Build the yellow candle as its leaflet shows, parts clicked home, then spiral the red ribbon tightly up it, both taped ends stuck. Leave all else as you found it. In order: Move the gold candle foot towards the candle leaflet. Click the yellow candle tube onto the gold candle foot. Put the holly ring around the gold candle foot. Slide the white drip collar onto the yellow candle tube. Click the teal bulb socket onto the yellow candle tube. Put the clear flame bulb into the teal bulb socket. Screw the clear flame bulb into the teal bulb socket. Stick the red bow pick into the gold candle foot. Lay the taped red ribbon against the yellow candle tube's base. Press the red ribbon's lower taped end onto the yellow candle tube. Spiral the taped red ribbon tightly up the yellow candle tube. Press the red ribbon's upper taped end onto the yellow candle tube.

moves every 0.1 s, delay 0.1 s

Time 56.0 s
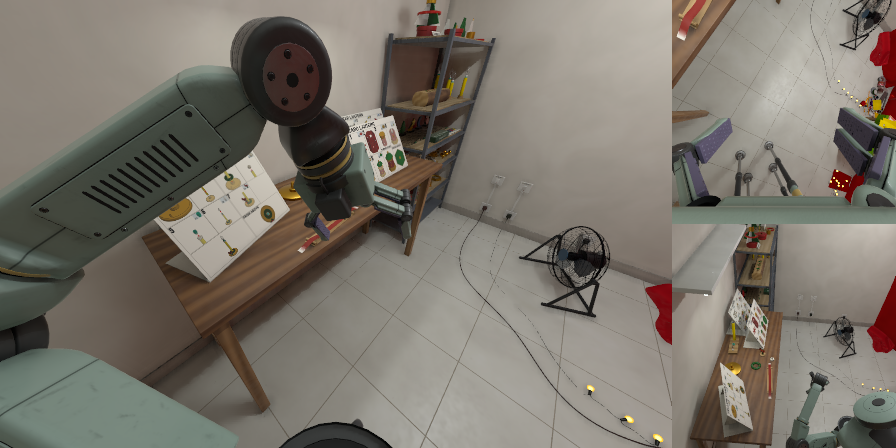C536 R510556322537589527592468478120e418547270

hold
R500497500
R500490500e500491500
R500482500e500482500
R500479500e500478500
R500480500e500479500
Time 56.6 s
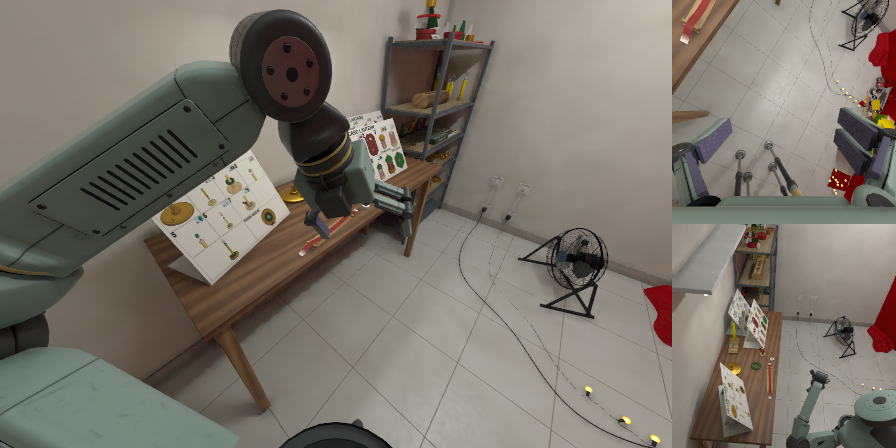C536 R510555322537589527592468478120e418547270

R500485500e499484500
hold
hold
hold
hold
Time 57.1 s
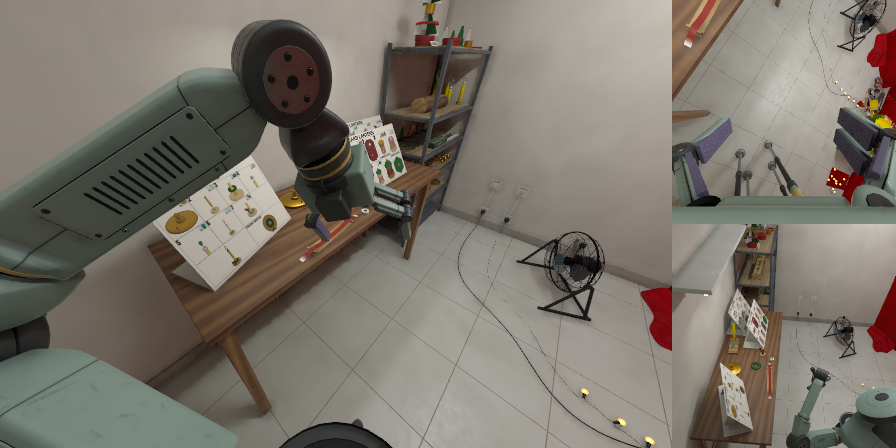C536 R510556322537589527592468478120e418547270

hold
R505496509503500501500
R512492519507500502500
R519489529512500503500
R524486537515500504500e517488529
R525484540516500504500e520496541
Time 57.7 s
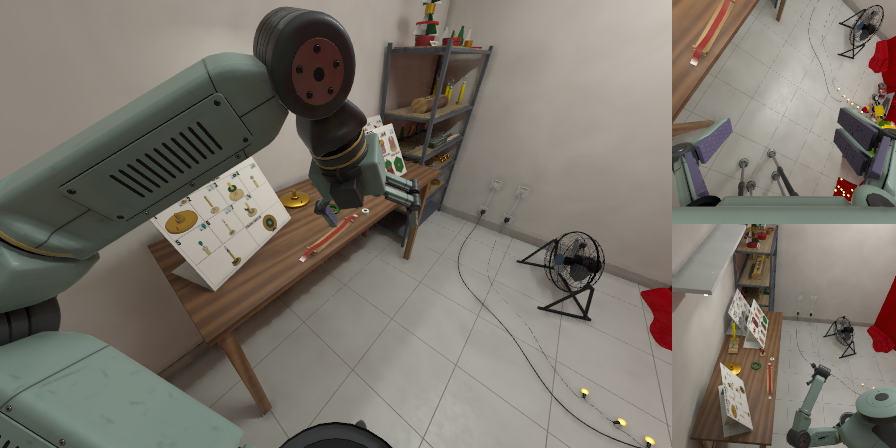C536 R516552331534586538593474475120e424541277

R526484542517500504500e523503548
R526484541517499504500e524503544
R527483542518499504500e527503541
R526483542518500504500e527505538
R525484541517500504500e526504532
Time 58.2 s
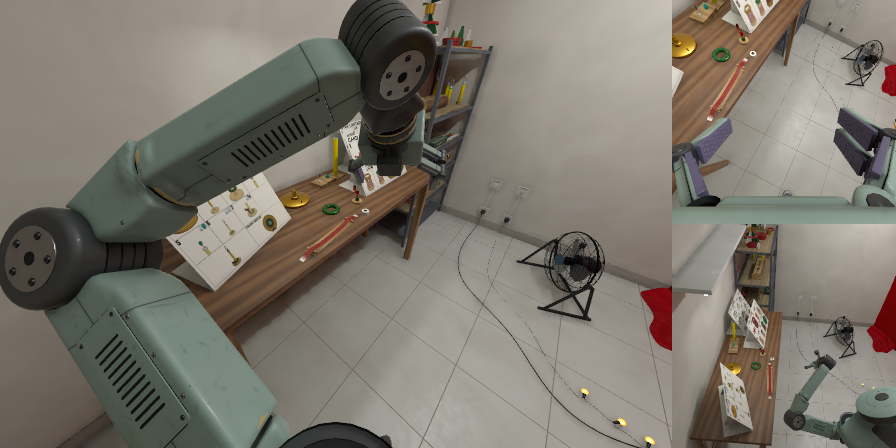C536 R531543353528573562595490469120e438542300

R521487533514500503500e520500521
R515491523511500502500e515502515
R507494512507500501500e508503509
R502498504
hold
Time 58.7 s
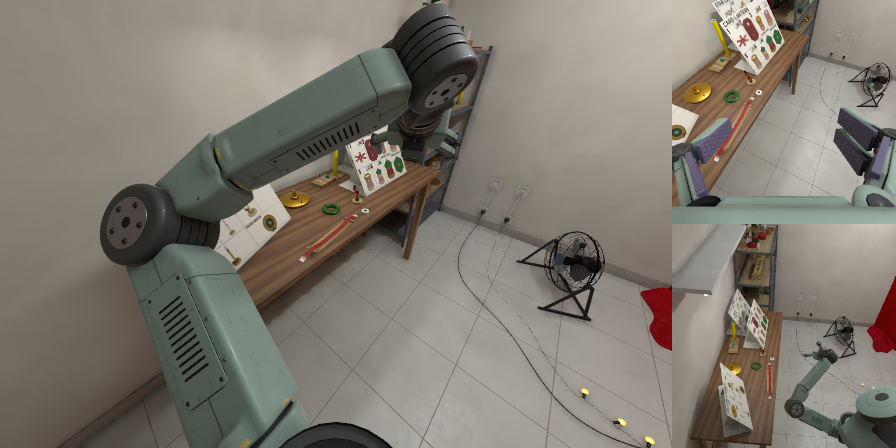C536 R539538366525562575595500468120e445543308

hold
hold
hold
Re499496496
hold
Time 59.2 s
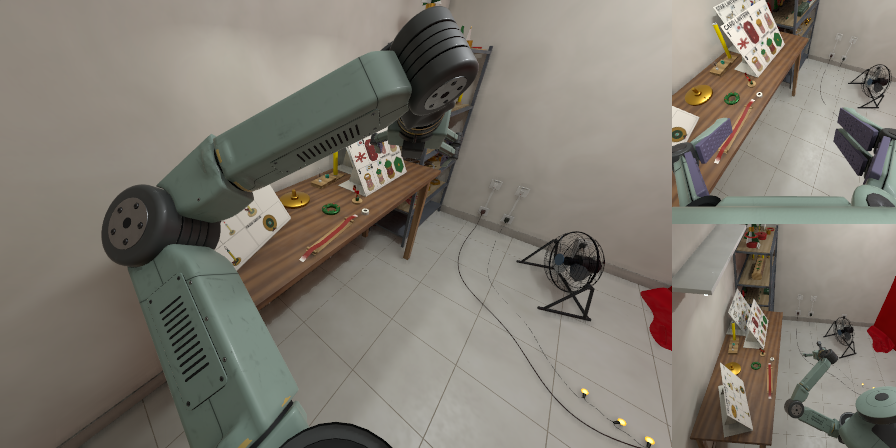C536 R539538366525561575595500468120e445542307

hold
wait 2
R500501500499500500500
R501502499497501500500
R503505497495502500500
R504507495494502500500
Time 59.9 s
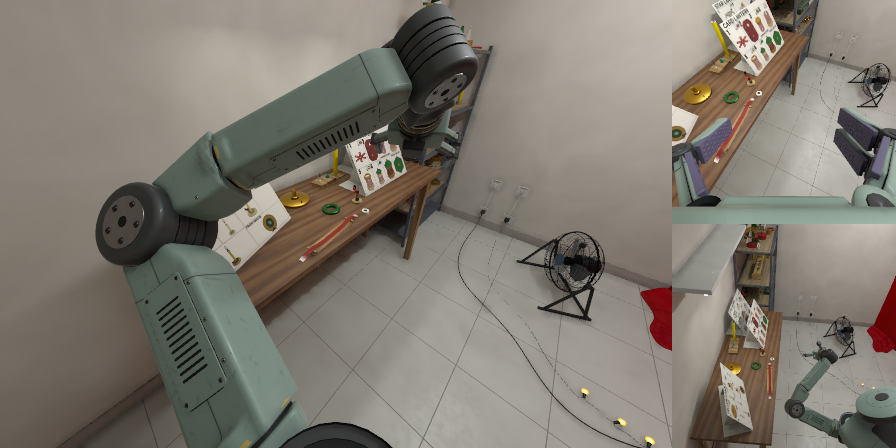C536 R539539366526564573595499467120e445542307

R505509493492503500500e503498501
R507510491490504499500e503497501
R508511489487505499500e504498503
R509511486485506499500e506500505
R510510482484507499500e507500505
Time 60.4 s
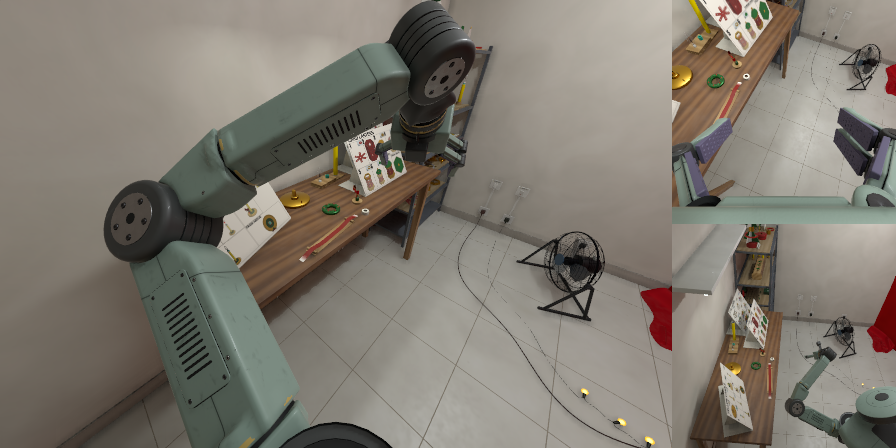C536 R543544361531576558592492461120e447542309

R511509479483508498500e507500505
R513507476481509497500e508499506
R514505473479510497500e509499507
R514501470479512496500e509500507
R514495466478513495500e510500507
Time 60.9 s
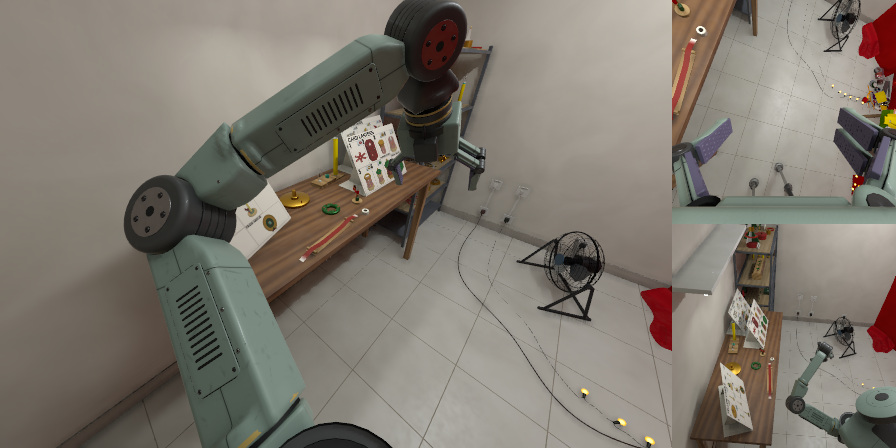C536 R549548348541588523584473453120e451542312

R513489464477514494500e511500507
R512483462476516493500e512500508
R510476462475517491500e512500508
R508469463475518490500e512500508
R504462464475519488500e513500508
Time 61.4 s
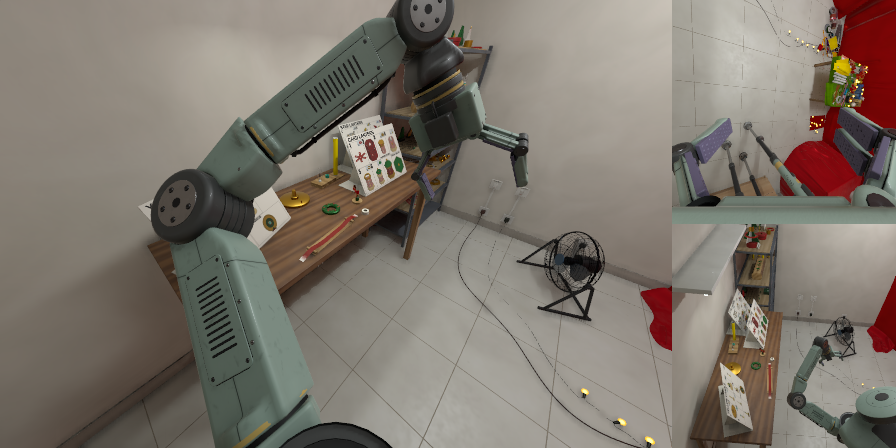C536 R555539328552581471564441450120e457541315

R501455466475520486500e513501508
R497451471476521484500e514501508
R494448474477523481500e516502509
R493448477479526477500e519503511
R495451481481528472500e523504513
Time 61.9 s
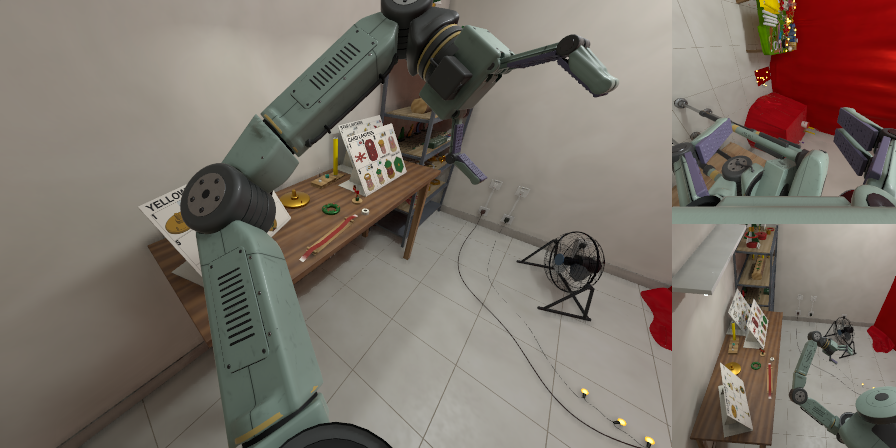C536 R554513312548542423523409465120e465542320

R497454484482530466500e529505514
R500458489481528462500e532507514
R500456494478525459500e535507514
R500455501476520460500e534505511
R498454507474516462500e535503509
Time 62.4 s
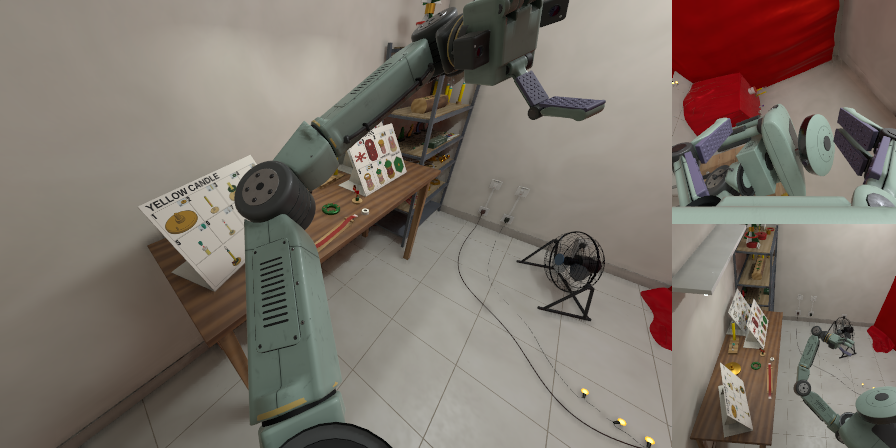C536 R553489306511488401450413505120e482544326

R498454513472513466500e534502506
R498456519470510468500e533502504
R500460525468508471500e532500502
R501466529468506475500e530501501
R503471531468504478500e529502500
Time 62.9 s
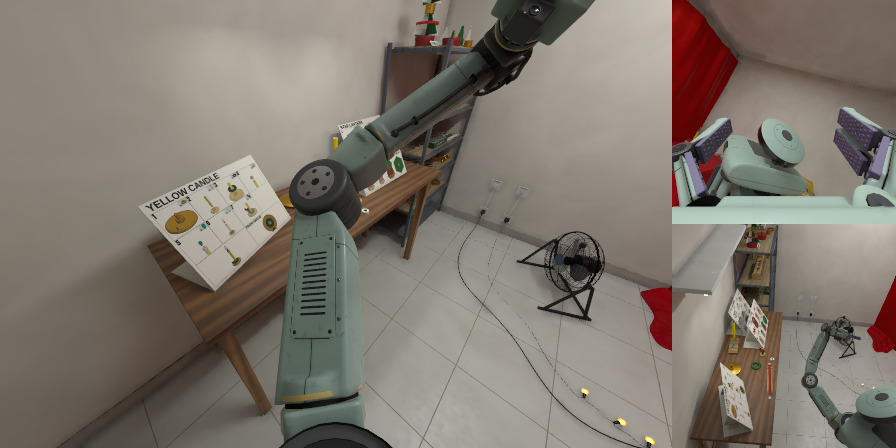C536 R552466315471444422419471550120e501544328

R506476534467503480500e528502499
R509482534468502484500e526501498
R511487533470501487500e524501497
R511491532471500490500e523501498
R513494530472500492500e521500497
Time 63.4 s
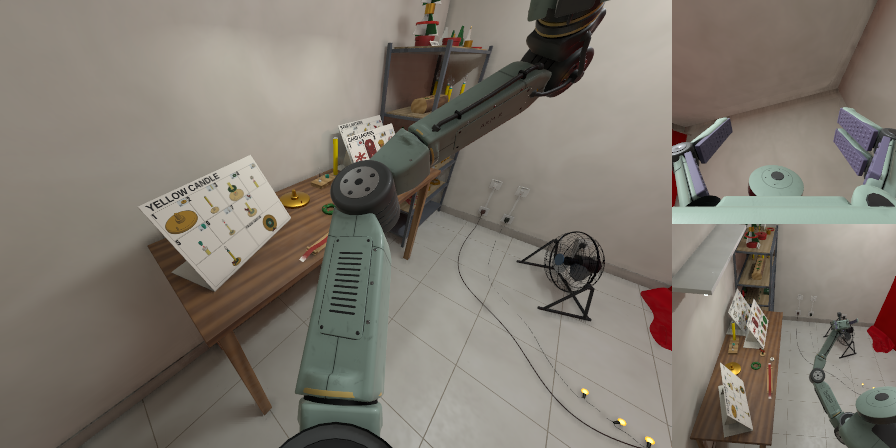C536 R556455334447424462420529552120e515544326

R514497528475500494500e519500496
R515499525477500495500e517500495
R514501522480500497500e514500496
R513502519482500498500e512500496
R511503516485500499500e510501497
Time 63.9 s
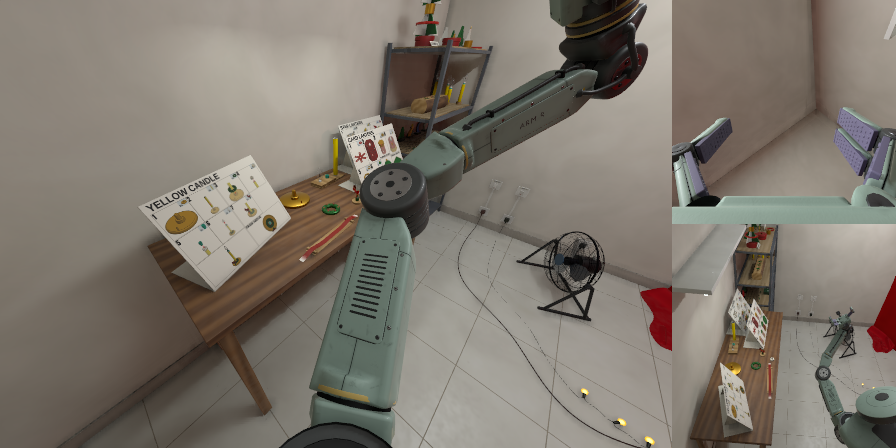C536 R563454348440420496424556533120e524544324

R510503512488500500500e507501498
R508502509490501500500e505500498
R505501506494501500500e504500499
R502501503497500500500e502501500
Re501500500
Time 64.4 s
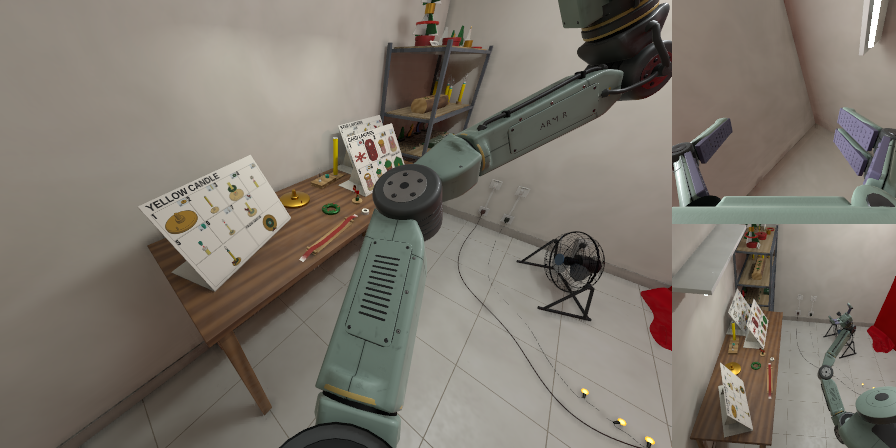C536 R567455353439421510424561523120e527544323

R500500500
hold
hold
hold
hold
R502498500501501501500
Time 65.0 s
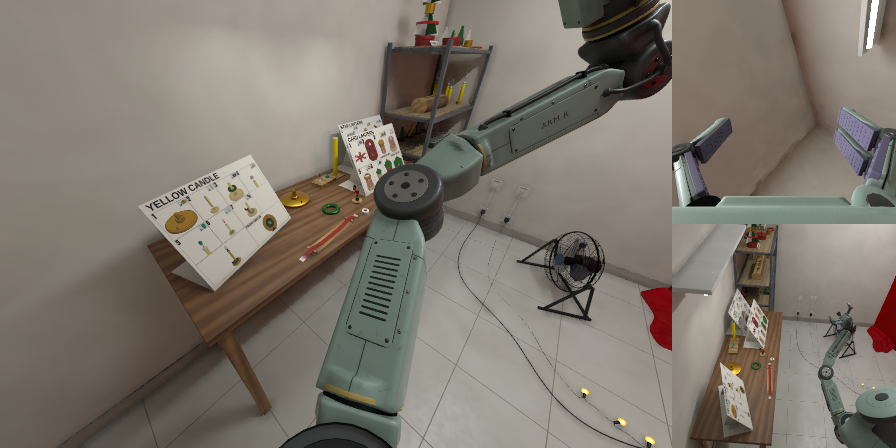C536 R567455353439421510424561522120e527544323

R503495500501503502500
R505493500502504504500
R506491500502505505500e499503503
R507489500503505506500e499504503
R509487499503507507500e498504503
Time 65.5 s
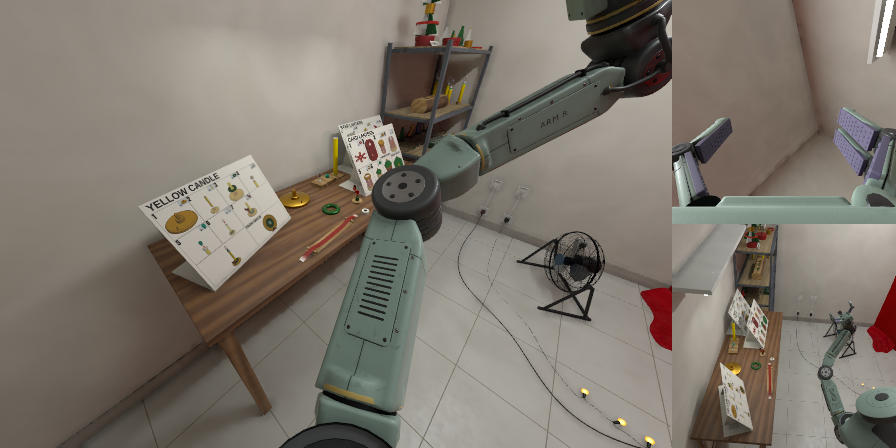C536 R570451353446417511422555531120e527545323

R510485499504508508500e496502502
R511484498505509509500e496503503
R511483497505510510500e495505504
R512482497505510511500e495506504
R513481496505511512500e494505504
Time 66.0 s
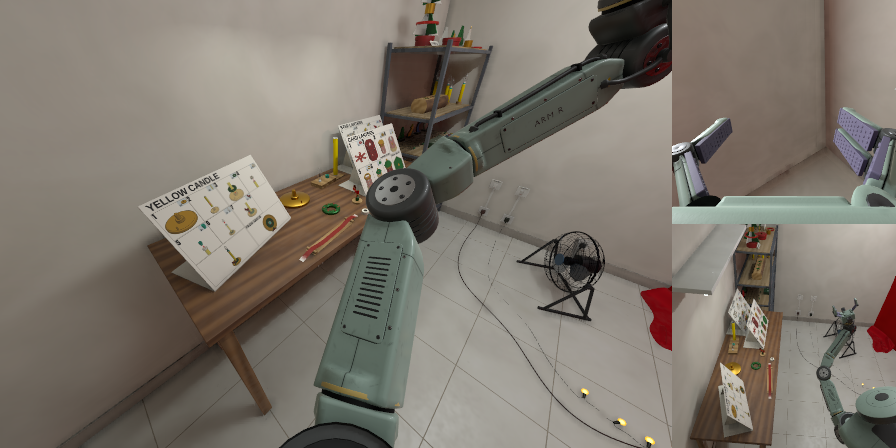C536 R576442352462408512421538548120e525547325

R514481494505512513500e493505505
R514482493505512513500e493506505
R513482492505513514500e492506505
R513482492505513515500e492507505
R512484491505513516500e493508506
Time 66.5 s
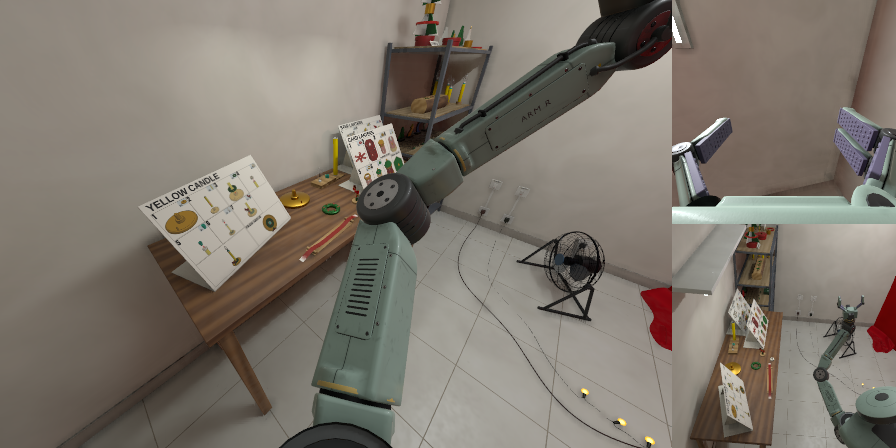C536 R583432348489401508429514569120e522550327

R511486491505513516500e491508505
R509488491504513517500e490508505
R507490491502511517500e490508505
R505492491502511518500e491509505
R503494491501510518500e492509505
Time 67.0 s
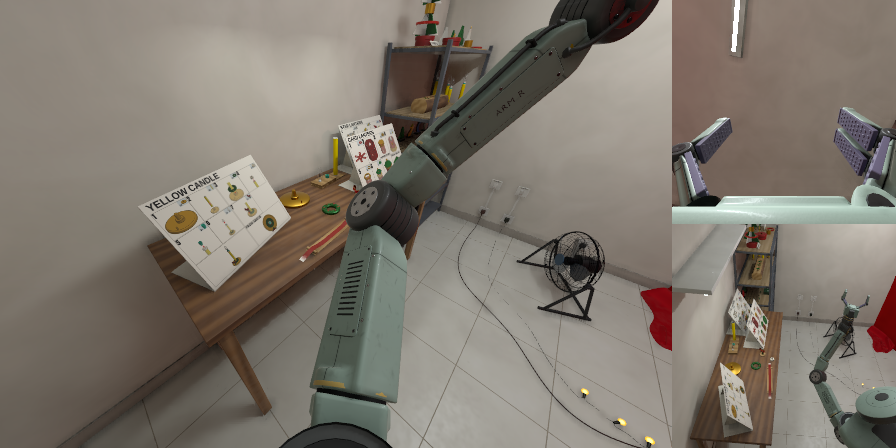C536 R588425343520402501446490584120e518554330

R500495490500509517500e494508504
R498494485500508516500e499507502
R495493480500506515500e507506499
R491490475499505513500e515505498
R485485471498503509500e527503494
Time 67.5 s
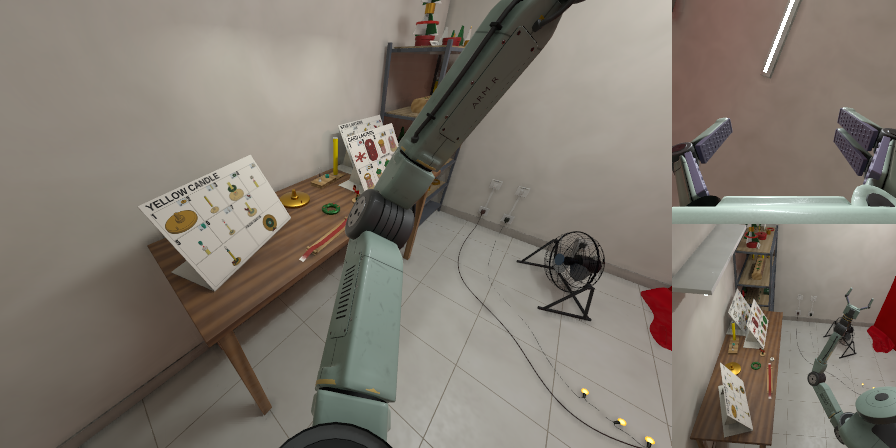C536 R585422334547412497463477590120e520558330

R478481473496501503500
R469480482492500498500
R460483494488501494500e544499481
R452489508484502491500e547501477
R445497522480504487500e545501475
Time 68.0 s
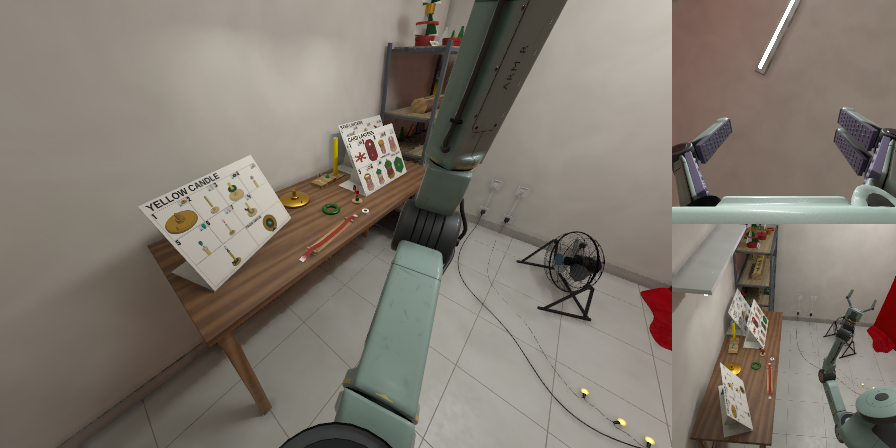C536 R567413327543411511465495594120e541558322

R439508536476507483500
R436521548473509481500
R439534556470510479500
R444549563467511477500e533502472
R456560564466512477500e528503474
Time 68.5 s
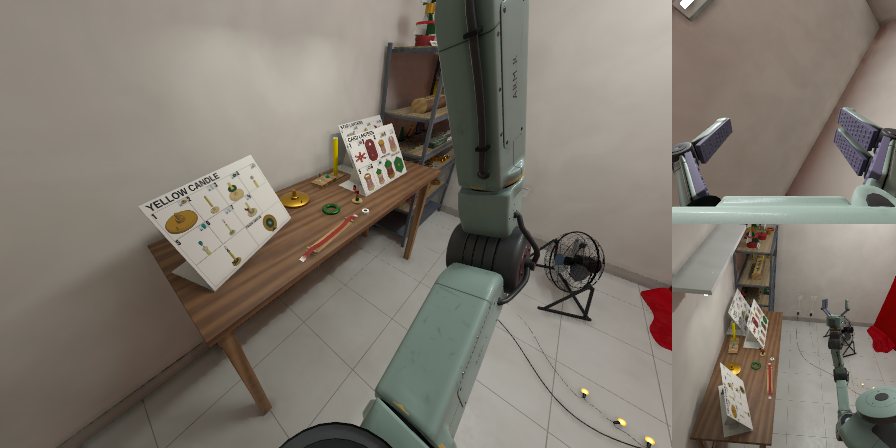C536 R534427354519417552490551585120e560560309

R465571564465513477500e525501474
R476576556465512477500e522500475
R485580548464512477500e518497477
R492579539464510477500e514495480
R495579530465508476500e511494482
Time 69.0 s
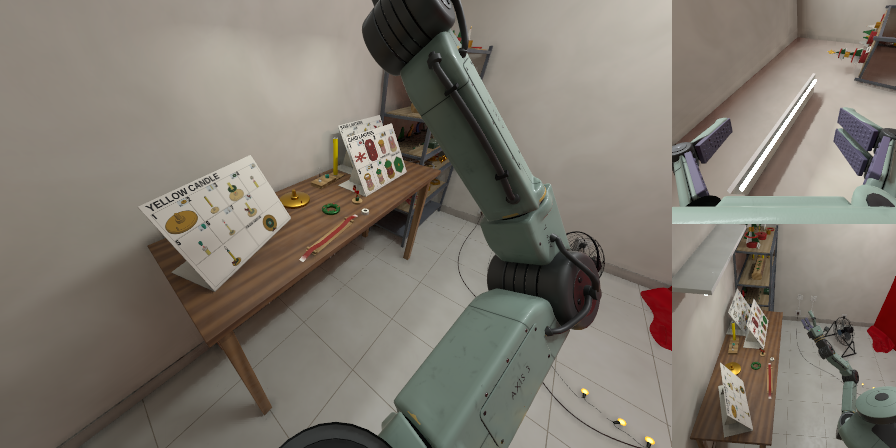C536 R523469383509460591535587535120e570561297

R498580521465507476500e509493484
R500576512466504476500e507494487
R501571504468501477500e506494488
R502569498469499477500e506495488
R502564493471498478500e504494490
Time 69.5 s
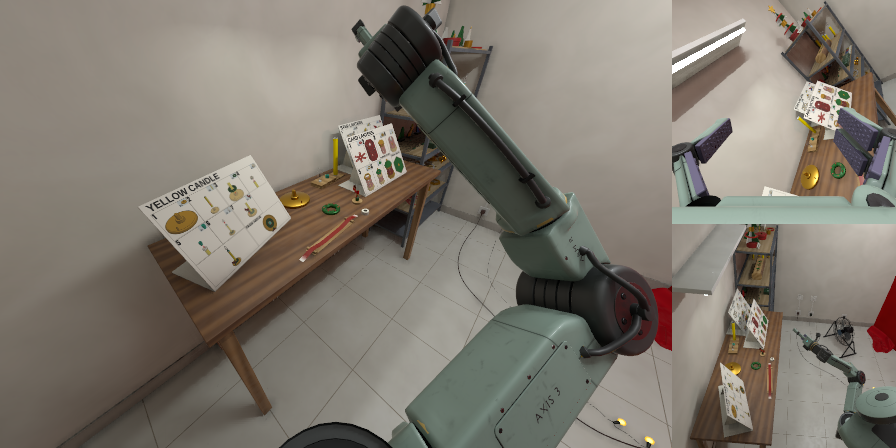C536 R523510388510515598573566482120e574559290

R502558489473496480500e503495492
R503554485474494482500
R504549483476493484500
R504543482478494485500
R503537481480493487500
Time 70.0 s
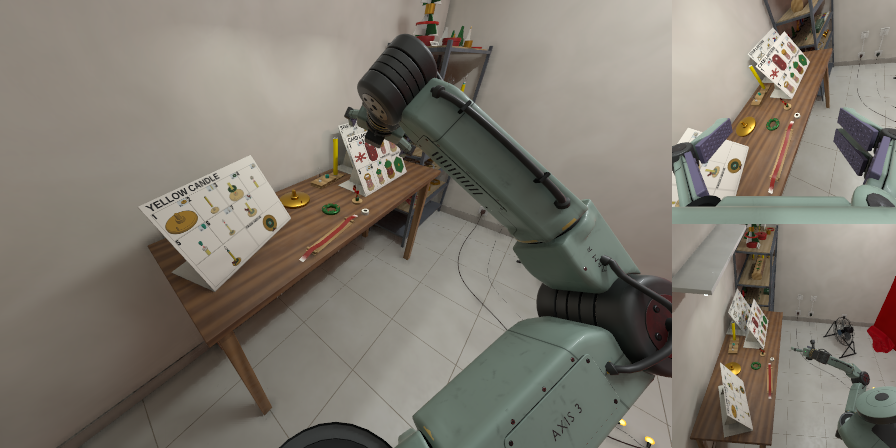C536 R524538380513552584591527470120e577557285

R502532481482493489500
R503527483484494491500
R503521485486494492500
R502516488489495494500
R501512491492497496500
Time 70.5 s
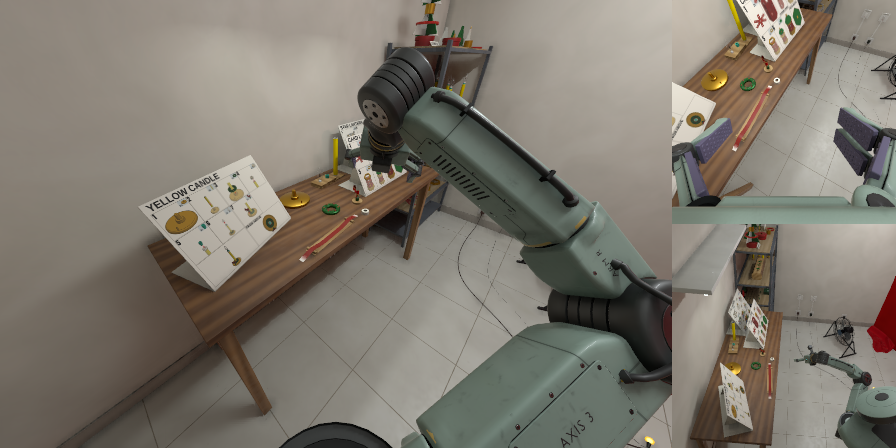C536 R526552371514571569597503477120e577557283

R501508494495498498500
R501504496497499499500
hold
R500500500
hold
hold
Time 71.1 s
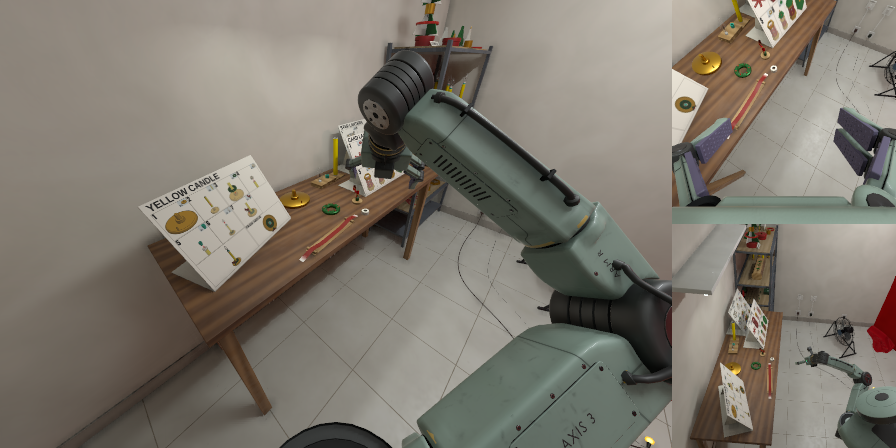C536 R526554370514574565598500478120e577557282

hold
B501498501
B503495503
B505492505
B507489507
B508486509
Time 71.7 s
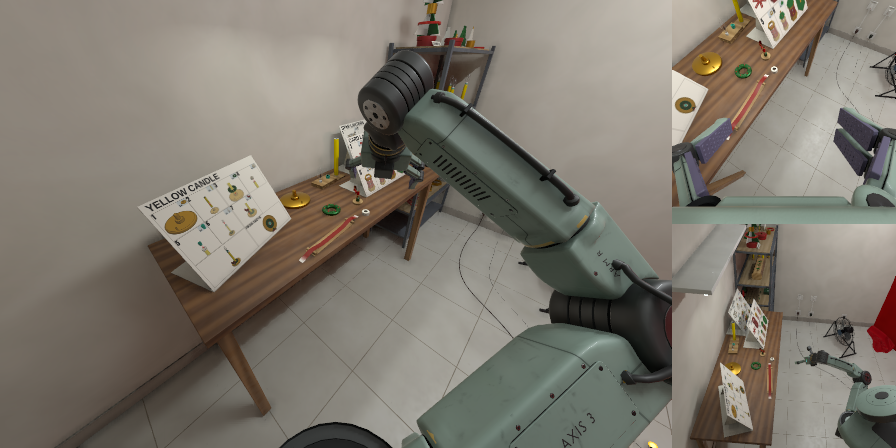C536 R526554370514574565598500478120e578557282

B510483511
B512481512
B514478514
B516475516
B517473518
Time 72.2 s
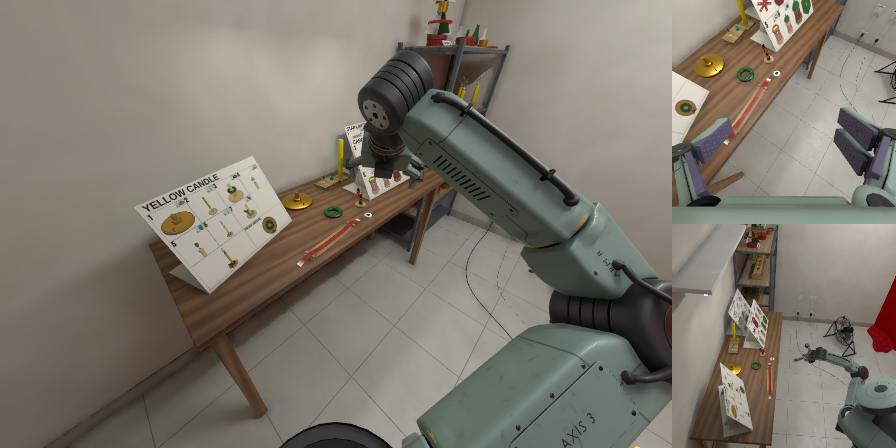C536 R526554370514574565598500478120e578557283

B518471519
B520468520
B521466521
B522464523
B523463524
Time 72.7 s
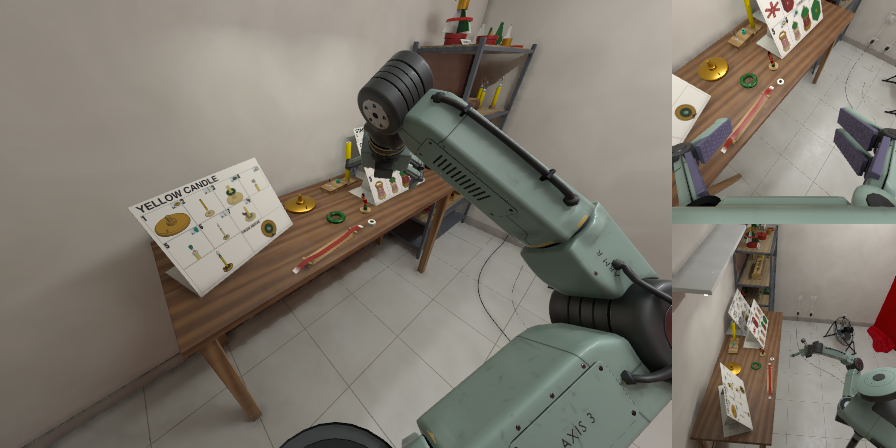C536 R526554370514574565598500478120e577557282

B525461525
B526460526
B527458527
B527457528
B528456528
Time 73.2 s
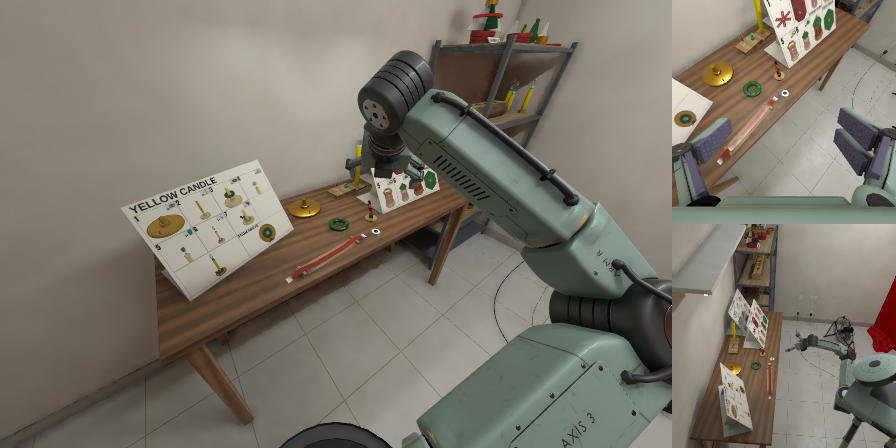C536 R526554370514574565598500478120e578557283

B528457528
R499500500 B528456529
B528455529
B528456528
B529455529
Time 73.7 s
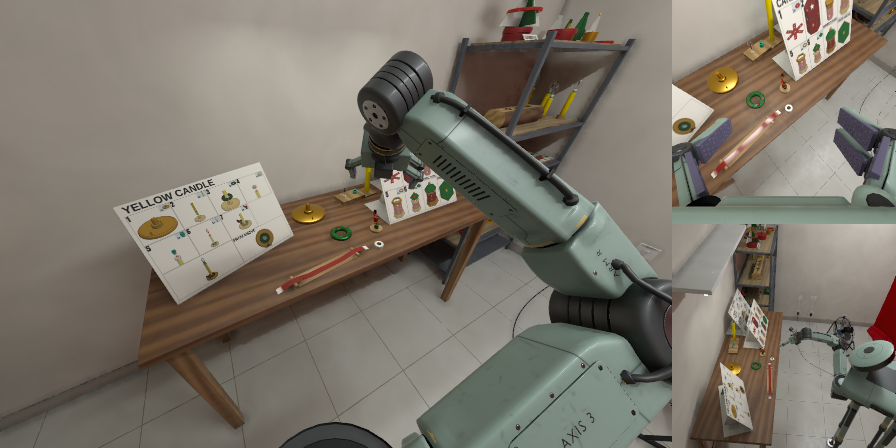C536 R526554370514574565598500478120e577557283

B528456529
B529455529
B527457527
B526458527
B526459527
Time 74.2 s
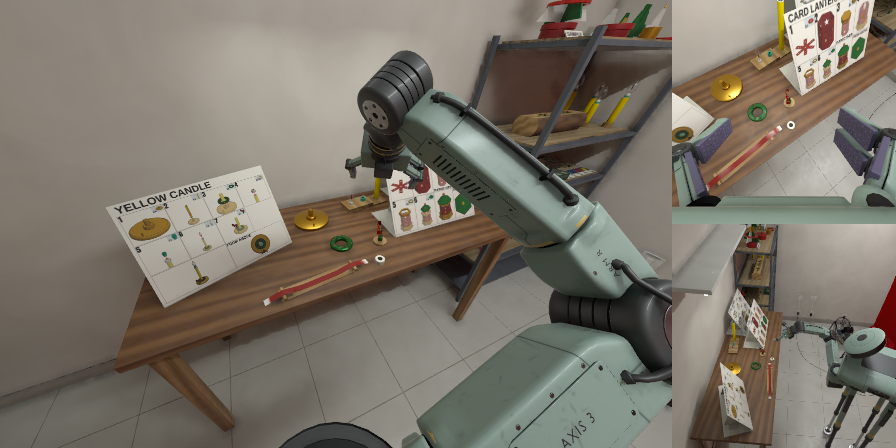C536 R526554370514574565598500478120e577557283

B525461525
B524462524
B523463524
B522465523
B522466522
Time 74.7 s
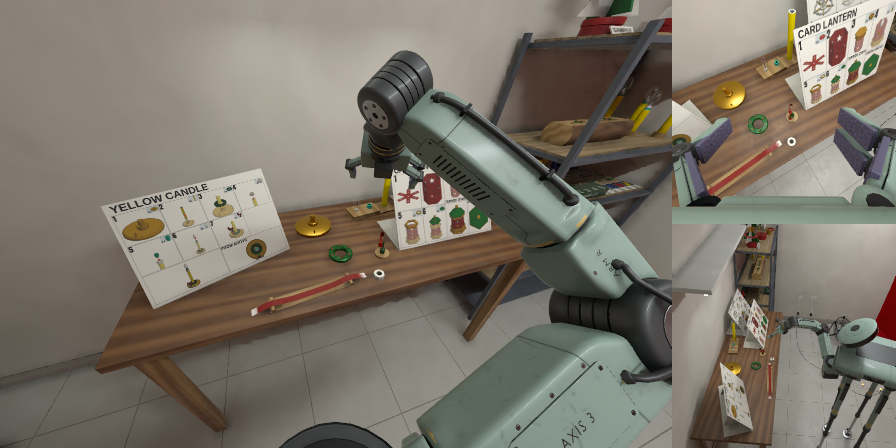C536 R526554370514574565598500478120e577557283

B519469519
B518471518
B516474517
B515476516
B513479514
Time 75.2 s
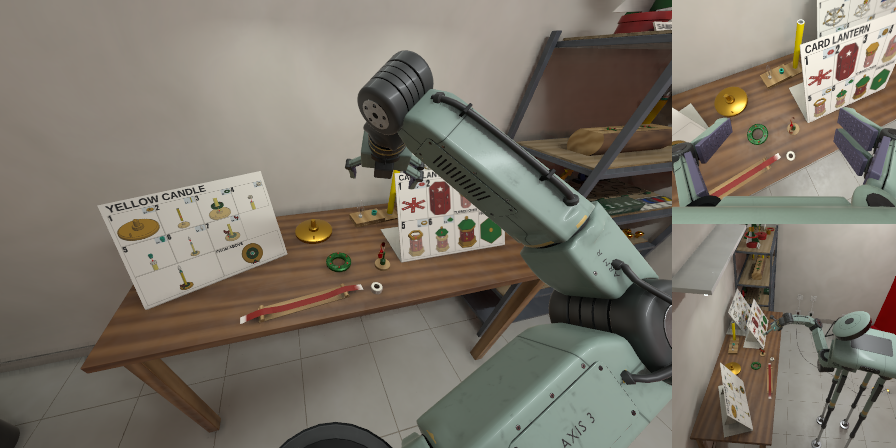C536 R526554370514574565598500478120e577557282

B512481512
B510484510
B508487508
B506490506
B504493505
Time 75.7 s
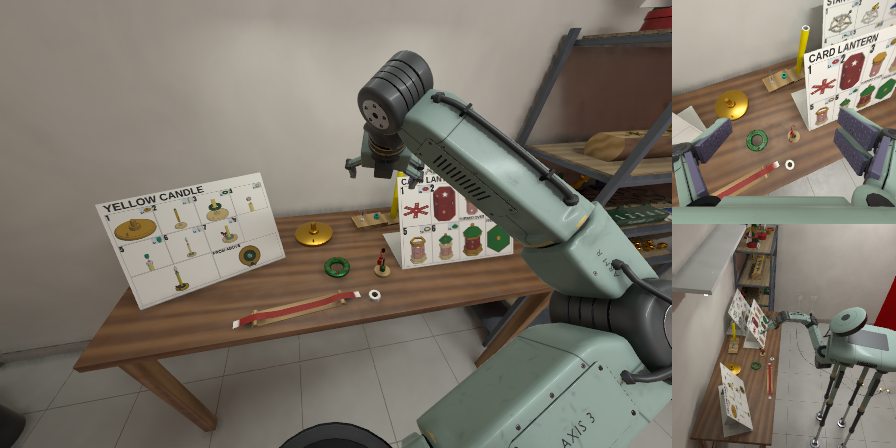C536 R526554370514574565598500478120e577557282

B502496503
hold
hold
hold
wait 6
R494506506500499500460
